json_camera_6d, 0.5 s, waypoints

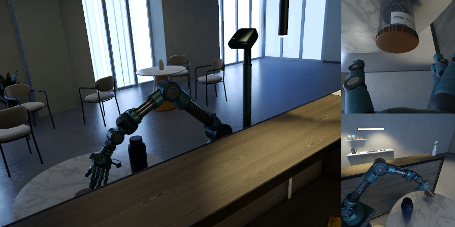R -390 330 1415, -47 88 -3, 49 24 -84, 126, tips 0 -76 144, 35 99 132, 12 74 147, -12 74 146, -35 97 134. Camera 1671, -8 -94 -32
{"arm": {"position": [-0.390, 0.330, 1.415], "rotation": [0.731, 0.409, 0.547, 0.494, 0.236, -0.837], "gripper": 0.126, "thumb": [0.000, -0.076, 0.144], "index": [0.035, 0.099, 0.132], "middle": [0.012, 0.074, 0.147], "ring": [-0.012, 0.074, 0.146], "little": [-0.035, 0.097, 0.134]}}

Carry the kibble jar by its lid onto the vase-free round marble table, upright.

{"arm": {"position": [-0.381, 0.273, 1.405], "rotation": [0.733, 0.406, 0.547, 0.494, 0.236, -0.837], "gripper": 0.126, "thumb": [0.000, -0.076, 0.145], "index": [0.035, 0.102, 0.129], "middle": [0.012, 0.074, 0.147], "ring": [-0.012, 0.074, 0.147], "little": [-0.035, 0.102, 0.130]}}
